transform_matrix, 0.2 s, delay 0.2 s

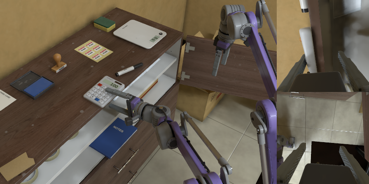R 370 -549 877, 0 0 -100, 0 -100 0, 80. L 672 -222 783, 99 0 -16, -16 0 -99, 71. Camera 74 485 1681, 40 -61 -68, -82 -57 3
right matrix: 1.000 -0.001 0.000 0.370 -0.001 -1.000 0.000 -0.549 0.000 0.000 -1.000 0.877; gripper: 0.080
left matrix: -0.004 -0.164 0.987 0.672 -1.000 0.001 -0.004 -0.222 -0.001 -0.987 -0.164 0.783; gripper: 0.071

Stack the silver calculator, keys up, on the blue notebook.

right matrix: 1.000 -0.001 0.000 0.370 -0.001 -1.000 0.000 -0.550 0.000 0.000 -1.000 0.877
left matrix: -0.005 -0.068 0.998 0.643 -1.000 0.005 -0.005 -0.223 -0.004 -0.998 -0.068 0.797; gripper: 0.031
